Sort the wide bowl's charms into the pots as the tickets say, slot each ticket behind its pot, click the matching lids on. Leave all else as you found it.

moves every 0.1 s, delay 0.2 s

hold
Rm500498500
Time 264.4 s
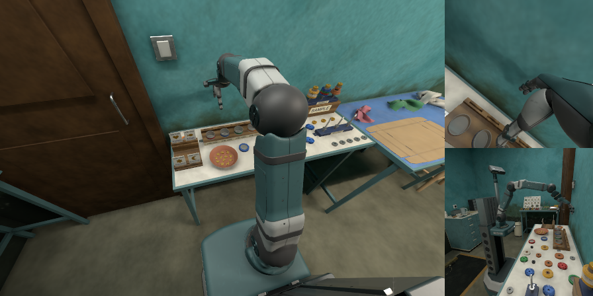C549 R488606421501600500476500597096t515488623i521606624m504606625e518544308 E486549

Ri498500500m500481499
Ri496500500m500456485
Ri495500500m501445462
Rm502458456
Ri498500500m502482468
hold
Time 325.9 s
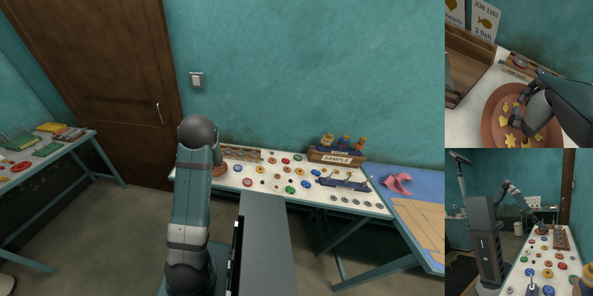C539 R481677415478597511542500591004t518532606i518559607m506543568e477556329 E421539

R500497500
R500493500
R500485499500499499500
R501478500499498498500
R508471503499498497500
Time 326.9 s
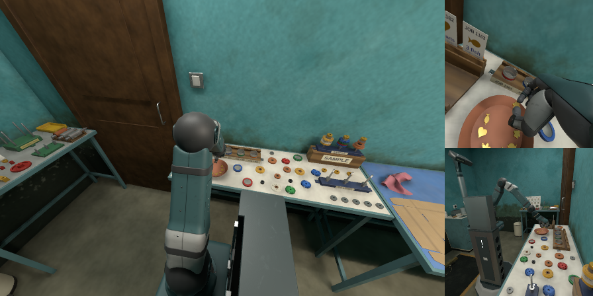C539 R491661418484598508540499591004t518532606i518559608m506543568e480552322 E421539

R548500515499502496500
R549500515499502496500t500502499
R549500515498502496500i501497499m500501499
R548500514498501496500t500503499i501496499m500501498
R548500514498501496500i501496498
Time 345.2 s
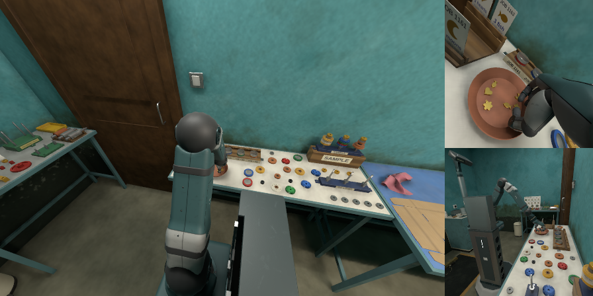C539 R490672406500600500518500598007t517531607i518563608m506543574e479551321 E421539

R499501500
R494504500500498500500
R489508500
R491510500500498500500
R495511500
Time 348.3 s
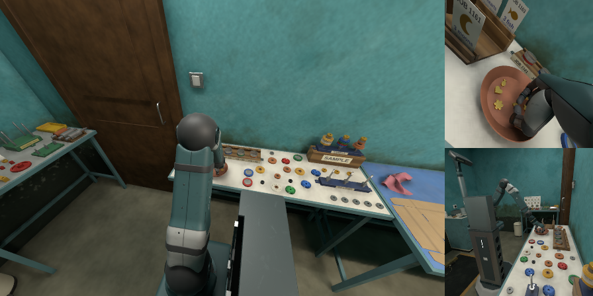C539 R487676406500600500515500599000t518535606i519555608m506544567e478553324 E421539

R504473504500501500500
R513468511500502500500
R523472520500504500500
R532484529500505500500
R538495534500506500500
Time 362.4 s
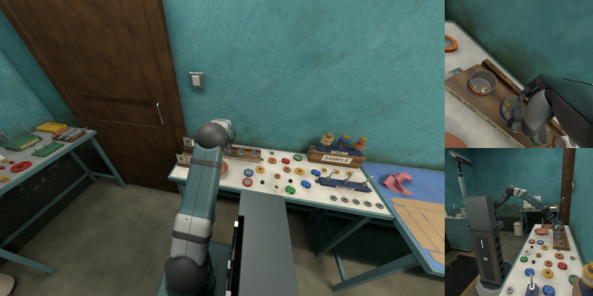C539 R504665444500600500522500598012t517527607i518565608m507543567e485568341 E421539

hold
R500499499
R497494494501499500500
R492490486502499499500
R486491475503498499500
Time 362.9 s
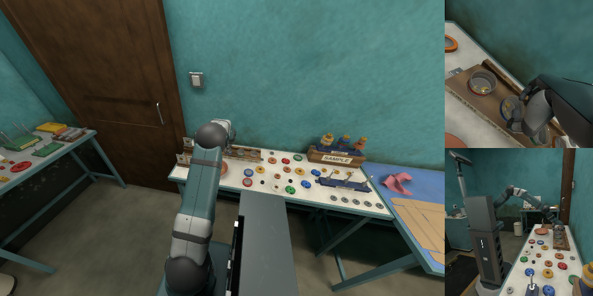C539 R504665443500600500522500598013t517528606i517566608m507543574e485567339 E421539

R481495466503498499500
R477498460504498500500
R475500457504497500500
R475502456504497499500
R476503458504497499500
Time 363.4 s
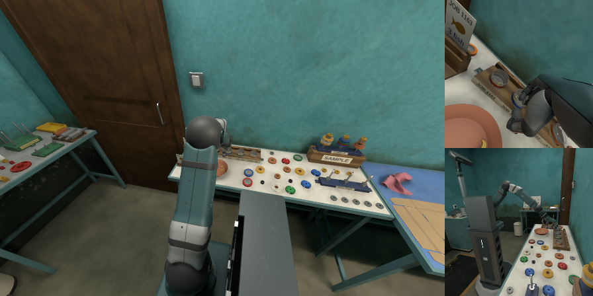C539 R494662427501600507518493598013t517528606i517566608m507543574e479554326 E421539

R477506462503497500500
R481511467503497500500
R486515477502497500500
R491516487
R496511495500499500500
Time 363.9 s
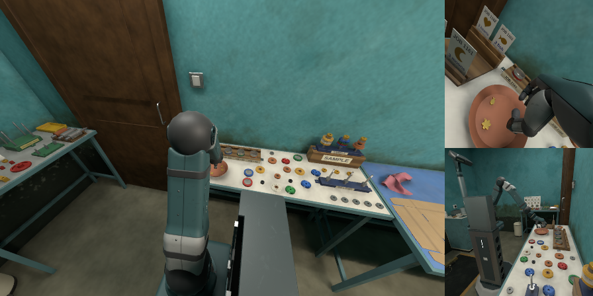C539 R484665408502599515513485598013t517528606i517566608m507543574e476548317 E421539

hold
hold
hold
R498501502503500500500
R497501503507499500500
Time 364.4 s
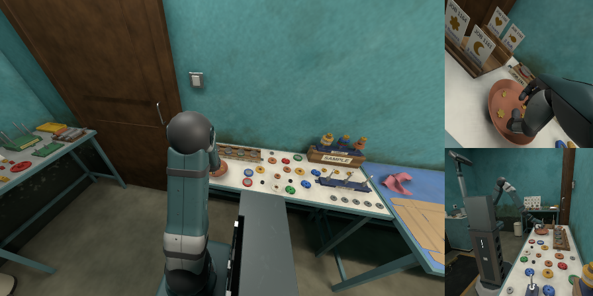C539 R482669405502599515511485598013t517528606i517566608m507543574e476549318 E421539

R495501504509499499500
R494501505511498499500
R494501505511499499500
R495503504509499499500
R496508503506499500500
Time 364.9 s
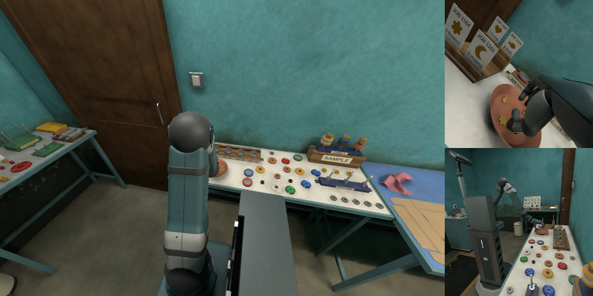C539 R479669408503595532509468594013t517528606i517566608m507543574e475551322 E421539

R498512502503500500500
R499510501
R500505500
R500502501
R501501504
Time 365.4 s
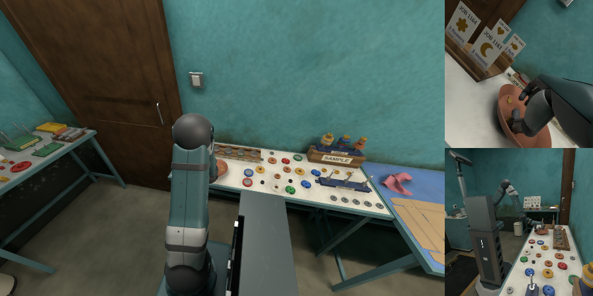C539 R478674409503593537508463592013t517528606i517566608m507543574e475555327 E421539

R501501509
R501501514
R502500517
R502500516
R501497509
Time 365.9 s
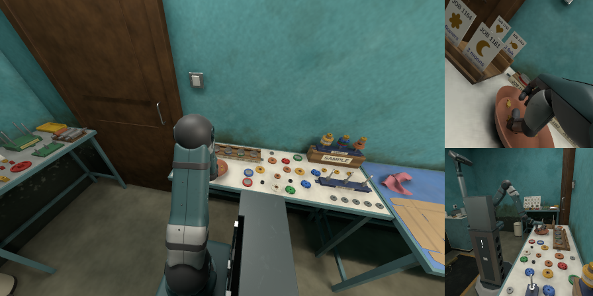C539 R479674414503593537508463593012t517528606i517566608m507543574e475556329 E421539

R500493502
R501491497497500500500
R502493495492500501500
R503496493488501501500
R503500490484501501500
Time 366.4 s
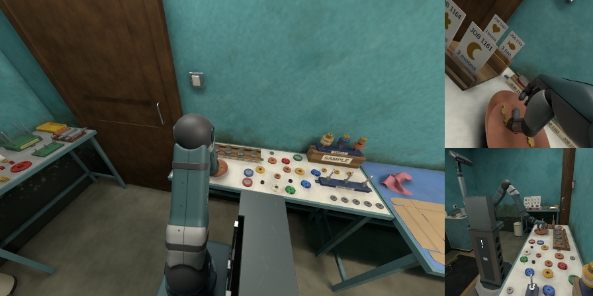C539 R479671415503595532508468594012t517528606i517566608m507543574e475554327 E421539

R504501490484501501500
R504501491485501501500
R503501493487501501500
R502501494490501501500
hold
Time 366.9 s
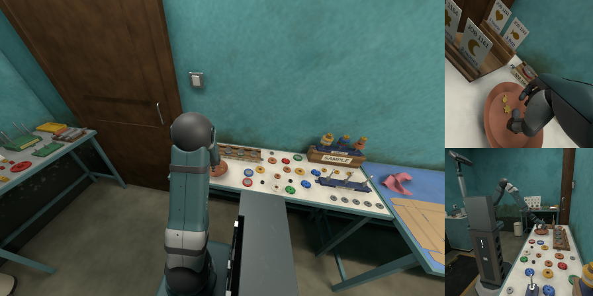C539 R481672410501600505510495599012t517528606i517566608m507543574e476552323 E421539

hold
R500500500499500500500
hold
hold
R495504501501499500500
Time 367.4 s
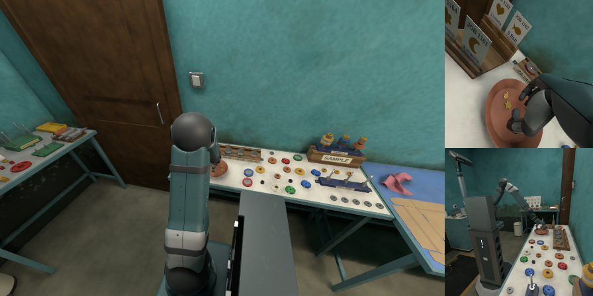C539 R481672408500600500511500599012t517528606i517566608m507543574e476552323 E421539

R491509502501498500500
R493511501500498500500
R497510500
R499508500
R499505500
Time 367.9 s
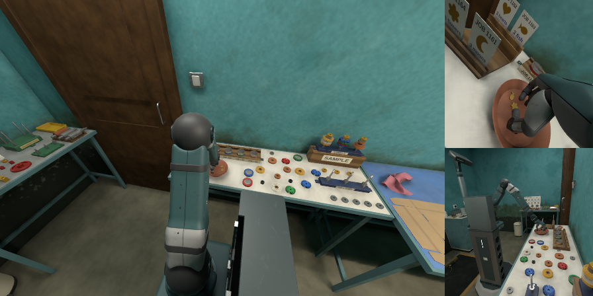C539 R479676409500600500509500600012t517528606i517566608m507543574e475554326 E421539

hold
hold
hold
Rt500505500i500495500
hold
Ri500495500
